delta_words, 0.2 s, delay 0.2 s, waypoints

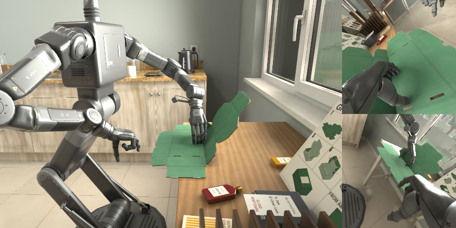R -181 425 866, 18 98 10, 85 -20 48, 50, tips 15 -4 125, 21 87 126, 5 35 69, -9 30 67, -26 30 60. L 98 439 1038, 1 100 0, 0 0 100, 73, tips 16 -2 125, 21 -90 125, 4 -90 125, -12 -93 122, -28 -94 107. Base. Camera 1216, -1 29 96, 100 3 0

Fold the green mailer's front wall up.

R right 0 tipaway 0 open 2t500500500i500500500m500505495r499506494l500505495 L right 16 down 10 away 2 tipaway 1 ccw 1 open 1t500498499i500499500m500500501r500501500l500501500 B500501500
